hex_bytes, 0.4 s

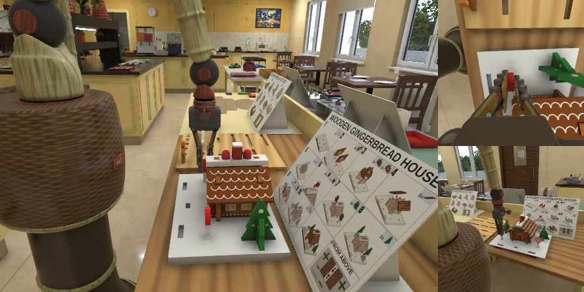R -40 363 801, 0 100 0, 100 0 8, 11. Base. Camera 445, 0 35 94, 100 -1 0

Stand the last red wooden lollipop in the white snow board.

8008008007FE806800CBB800800800
